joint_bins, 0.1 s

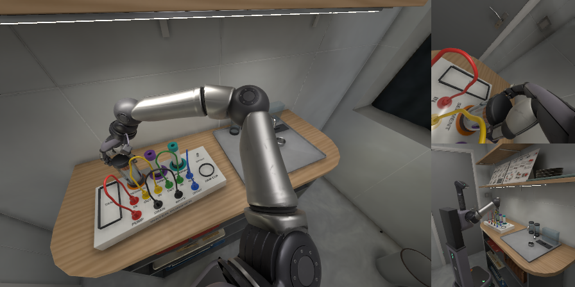R joints 128 35 56 92 -55 -45 -8, 542 -30 1032, -1 -1 -100, 63 78 -2, 65, tips 12 0 105, 20 78 105, 5 78 105, -8 34 55. Torso joints 735. Base. Head -43 45. Camera 111 -57 1411, 52 -48 -70, -68 -74 0

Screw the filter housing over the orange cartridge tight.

114 119 142 104 139 99 83 207 128 128 128 128 128 128 128 128 128 128 128 128 128 128 128 128 128 128
